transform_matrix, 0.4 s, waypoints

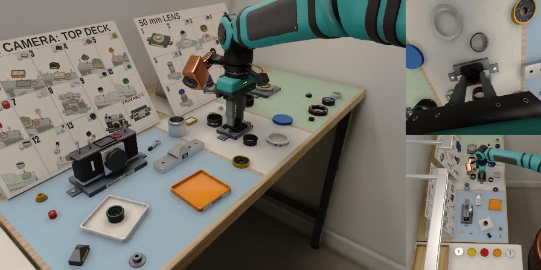R 724 -412 37, 0 0 -100, 2 100 0, 31. Camera 305 230 419, 56 -67 -49, -77 -64 -1
matrix: -1.000 0.015 -0.003 0.724 0.015 1.000 0.001 -0.412 0.003 0.001 -1.000 0.037; gripper: 0.031

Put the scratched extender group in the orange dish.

matrix: -1.000 0.015 -0.003 0.723 0.015 1.000 0.004 -0.407 0.003 0.003 -1.000 0.059; gripper: 0.001
